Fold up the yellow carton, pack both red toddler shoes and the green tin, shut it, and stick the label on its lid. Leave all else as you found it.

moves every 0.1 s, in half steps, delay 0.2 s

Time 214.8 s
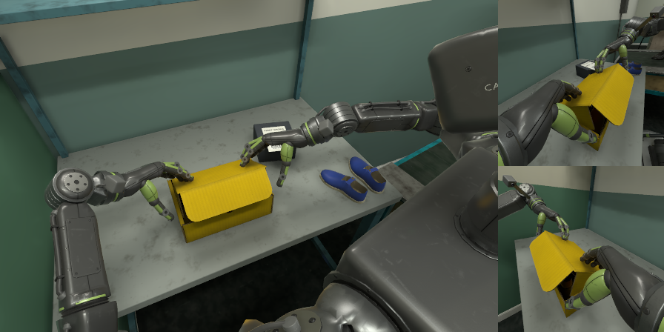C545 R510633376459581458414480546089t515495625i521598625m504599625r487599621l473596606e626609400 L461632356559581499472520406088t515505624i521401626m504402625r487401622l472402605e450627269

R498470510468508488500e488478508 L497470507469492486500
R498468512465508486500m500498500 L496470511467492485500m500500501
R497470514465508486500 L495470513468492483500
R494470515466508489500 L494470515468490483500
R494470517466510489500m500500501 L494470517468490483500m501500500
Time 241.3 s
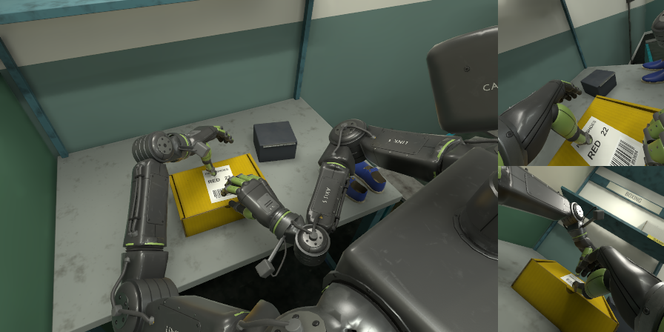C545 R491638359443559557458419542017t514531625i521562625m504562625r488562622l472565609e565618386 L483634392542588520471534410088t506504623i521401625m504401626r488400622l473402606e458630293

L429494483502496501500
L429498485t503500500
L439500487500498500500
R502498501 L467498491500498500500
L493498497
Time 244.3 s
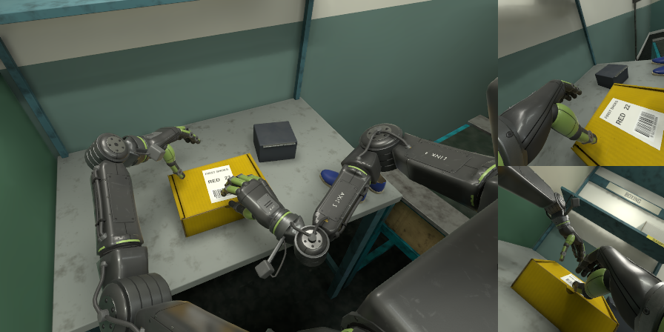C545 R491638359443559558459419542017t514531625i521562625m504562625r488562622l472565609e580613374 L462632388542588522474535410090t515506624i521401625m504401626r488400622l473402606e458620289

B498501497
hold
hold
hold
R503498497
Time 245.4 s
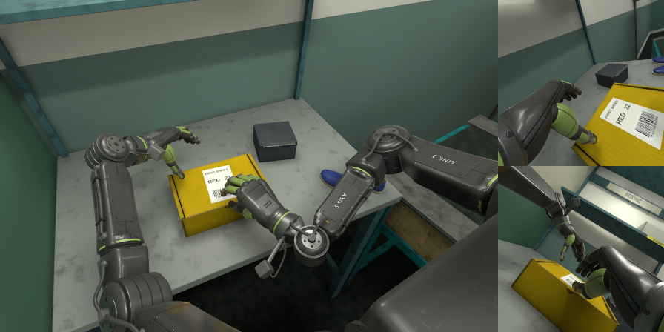C545 R491638359443559558458419542017t515531625i521562625m504562625r488562622l472565609e582612372 L462632388542588521474534410090t515506624i521401625m504401626r488400622l473402606e458619289

Rt549542475i505566483m499564497r497541501l494519499
Rt534554460i505564472m500574481r496566487l489539490
Rt504553457i503537477m501558471r496562478l489545481
Ri501515487l492536479
Rt488516488i500507493m501511489l498519485
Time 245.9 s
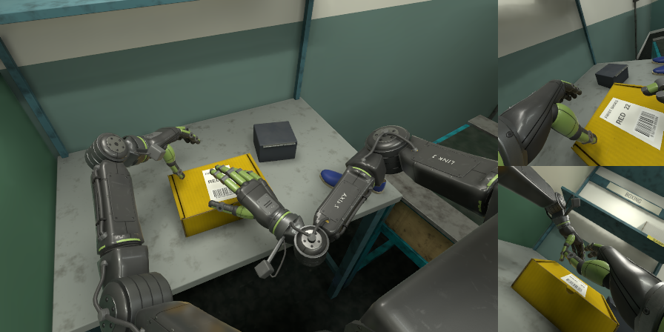C545 R491638359443559558458419542040t570578595i526632608m503634619r484616619l464593605e582612372 L462632388542588521474534410090t515506624i521401625m504401626r488400622l473402606e458619289

Rt492505498m500504497r500508492l501508493
Rr500506494l501504497
Rl500502498
R504500501499500497500m500500499 L503500499
R505506508490500487500m500501498r500501498l500501498 L500514500
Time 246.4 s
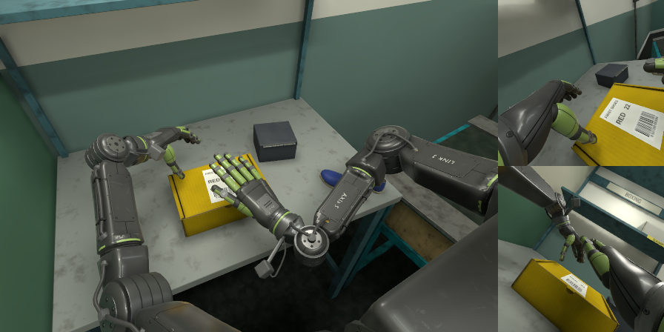C545 R491638359443559558458419542030t556604575i527644597m504654602r482645598l460623586e582612372 L462632388542588521474534410090t515506624i521401625m504401626r488400622l473402606e458619289

R506514517479502477500l500502498 L499526502
R507518520477502472500m500501498r500500499 L499528502
R505518519477502472500m500502497r500499501e508476512 L502524501
R505516519477502472500r500499501l499502498 L503514497
R505516521477502472500m500503497 L503514497500500500500
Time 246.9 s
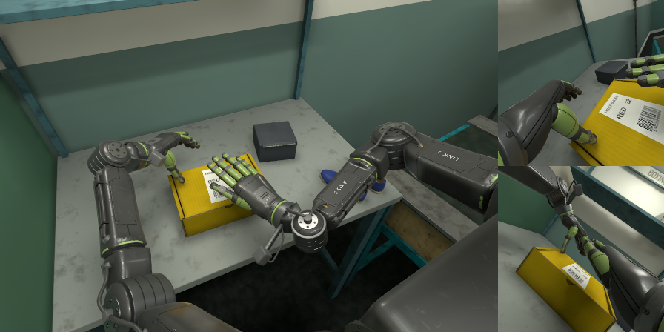C545 R492642362456576548446435553029t556604574i527644597m504651605r482645596l460623586e584610374 L461637389542588522474534410090t516506624i521401625m504401626r488400622l473402606e459621289

R504516519481502478500 L504514500
R503514514486502482500m500503496
R504512512485500483500m500502497
R503514514485502483500m500500499 Lt498501500
R499522519486502482500m500499501
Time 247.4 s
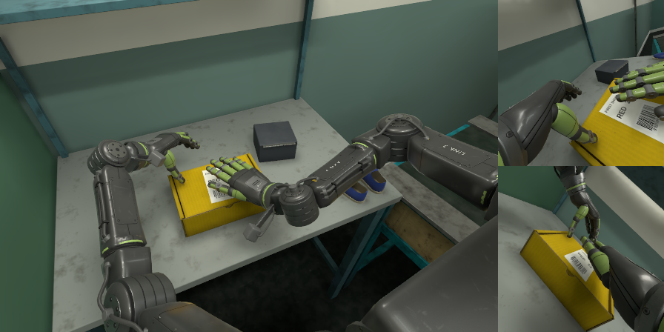C545 R494648366475591533435459564030t556604574i527644597m504654602r482645597l460623585e585606376 L461637388541589521474534410089t516505624i521401625m504401626r488400622l473402606e459620290

R495528519485502483500m500499501
R498526512491502490500e494500498 Lt498502500
R501522503e496500499
R503516499500500500500e499506497
R504512495i500501499
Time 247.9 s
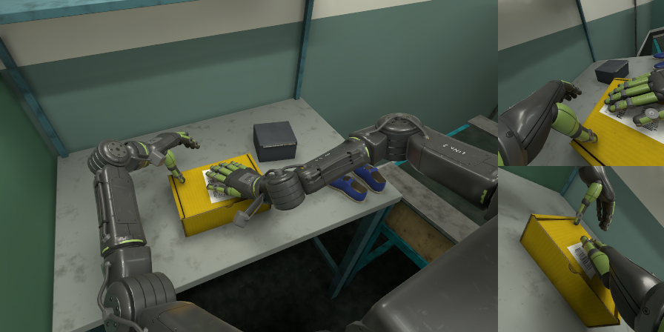C545 R494655370488597522432476569030t556604574i527644597m504653602r482645597l460623585e585605375 L461637388541589521474534410089t516505625i521401625m504401626r488400622l473402606e459620290

R509510487500498500500i501501499 Lt498502499
R516510476500496500500m501497503 Lt498503498
R518508470500496500500i501499501r500499501 Lt497502498
R519506469500494500500r500499502
R519506469500494500500m502495506
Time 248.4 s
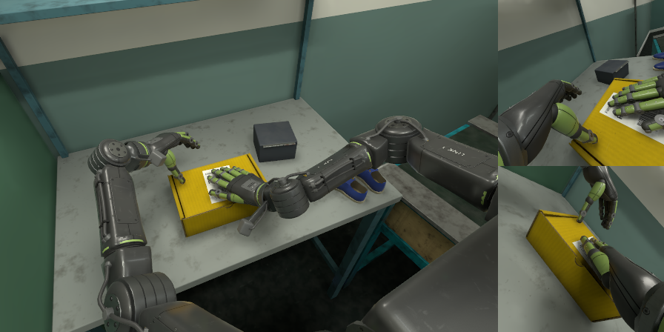C545 R495657367486596523431474568032t556604574i527646594m503656598r482646596l460623585e585607375 L461637388541589521474534410090t516506624i521401625m504401626r488400622l473402606e459620290

R518508470500496500500m502495507
R518508470499494502500i500498502m502494507
R519508469500494500500i500497503m502495506r501500500e504504501 Lt496500500
R519508469500494500500i500496503m502494507e500502500
R517508468500494500500i500496504m502494508 Lt496500501
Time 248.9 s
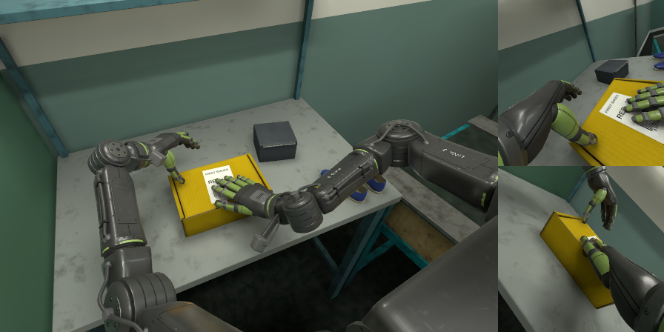C545 R499658359483595524429471564032t556604574i527645595m504656599r482646597l460623585e587610375 L461637388541589521474534409091t516506623i521401625m504401626r488400622l473402606e459620290

R519508469500494500500m502493508r500498502
R519508467500494500500i500495505r500499501
R519508467501494498500i500496504m502492508
R518504470501494498500m502494507
R511484483502496501500i501497503
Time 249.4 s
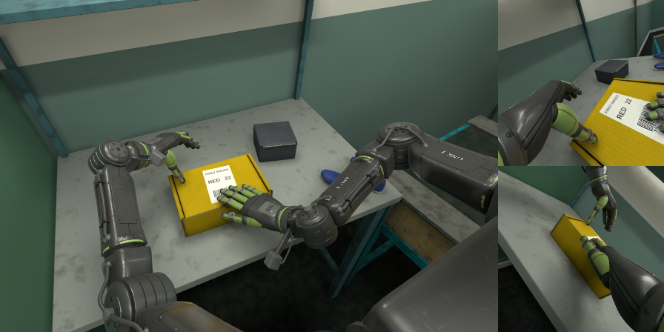C545 R503658352479594526427467561030t556604574i526643596m504654601r483645597l460623585e588611375 L461637388541589521474534409090t515506625i521401625m504401626r488400622l473402606e459620290

R507460498504498506500m502494506e502478507 L503508499t496501499
R515450512508500512500i501499502m500497503 L503486499
R528454522511500515500i500501500m499503496 L502462494
R536458524513500516500i500502499m498505494 L503442482t500500499
R535462520513500516500i500503497 L505436465t502499500
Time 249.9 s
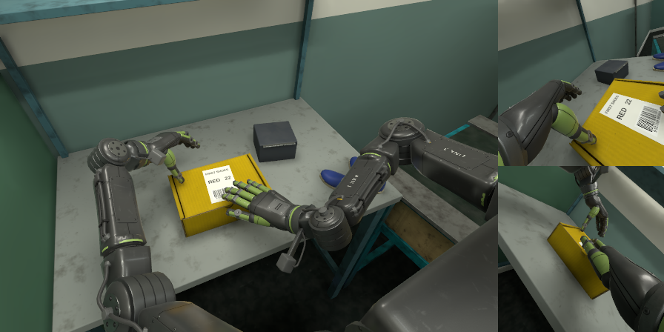C545 R506651351473591530429460557025t556604574i527640600m506648608r483645597l460623585e589609376 L461635388542589521474533409090t512506624i521401625m504401626r488400622l473402606e459620290

R522476511 L503438454t503499501
L500446455
L499468474t501500500
hold
L504498500
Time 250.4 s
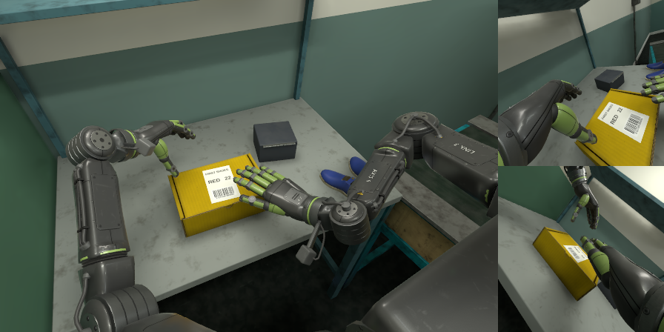C545 R511644355465586537432450554029t556604574i527643597m504653602r483645597l460623585e597607379 L461620379542588522474535410090t515506625i521401625m504401626r488400622l473402606e454618283

hold
hold
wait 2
R503498499
R505496498
hold
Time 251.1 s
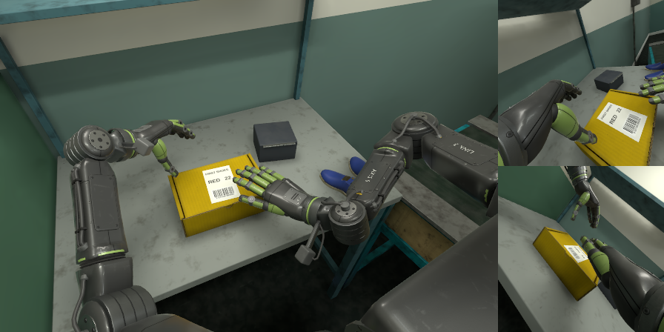C545 R511644355466586537432450554029t556604574i527643597m504653602r483645597l460623585e597607379 L461620379542588522474535410090t515506624i521401625m504401626r488400622l473402606e454618283

hold
hold
hold
hold
hold
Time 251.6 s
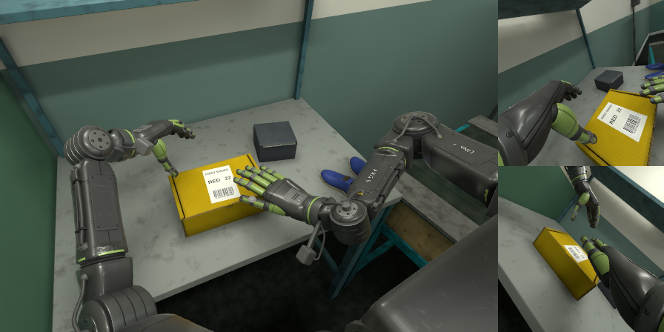C545 R511644355466586537432450554029t556604574i527643597m504653602r483645597l460623585e597607379 L461620379542588522474535410090t515506624i521401625m504401626r488400622l473402606e454618283

hold
hold
hold
hold
hold
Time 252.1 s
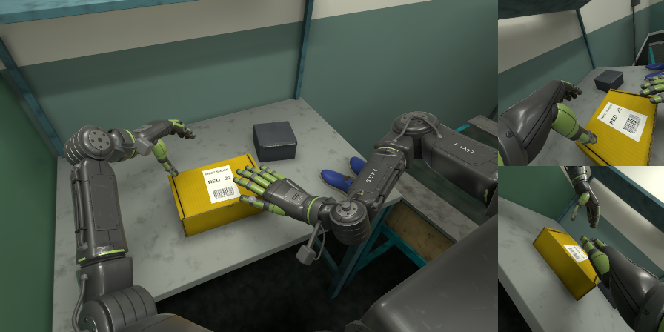C545 R511644355466586537432450554029t556604574i527643597m504653602r483645597l460623585e597607379 L461620379542588522474535410090t515506624i521401625m504401626r488400622l473402606e454618283

done
